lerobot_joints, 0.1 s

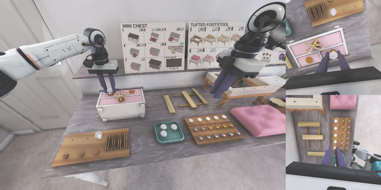R joints 103 56 -83 93 -82 107 -50, 471 -320 213, 1 0 -100, -100 0 -1, 17. L joints 97 28 -88 69 -86 97 -139, 568 185 149, 0 0 -100, 1 100 0, 35. Torso joints 293. Base. Head 0 42. Camera 154 0 489, 74 0 -67, 0 -100 0
{"right_j1.pos": 102.6, "right_j2.pos": 55.8, "right_j3.pos": -83.0, "right_j4.pos": 93.5, "right_j5.pos": -81.8, "right_j6.pos": 106.6, "right_j7.pos": -50.4, "right_grip.pos": 14, "left_j1.pos": 96.8, "left_j2.pos": 27.7, "left_j3.pos": -88.4, "left_j4.pos": 68.9, "left_j5.pos": -86.2, "left_j6.pos": 96.6, "left_j7.pos": -139.1, "left_grip.pos": 27, "t1.pos": 293.2, "forward.pos": 0.0, "left.pos": 0.0, "turn_left.pos": 0.0, "pan.pos": 0.1, "tilt.pos": 42.1}

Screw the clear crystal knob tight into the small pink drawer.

{"right_j1.pos": 102.6, "right_j2.pos": 55.8, "right_j3.pos": -83.0, "right_j4.pos": 93.5, "right_j5.pos": -81.8, "right_j6.pos": 106.6, "right_j7.pos": -50.4, "right_grip.pos": 14, "left_j1.pos": 96.7, "left_j2.pos": 27.8, "left_j3.pos": -88.1, "left_j4.pos": 68.9, "left_j5.pos": -86.3, "left_j6.pos": 96.8, "left_j7.pos": -148.0, "left_grip.pos": 20, "t1.pos": 293.3, "forward.pos": 0.0, "left.pos": 0.1, "turn_left.pos": 0.0, "pan.pos": 0.1, "tilt.pos": 42.0}
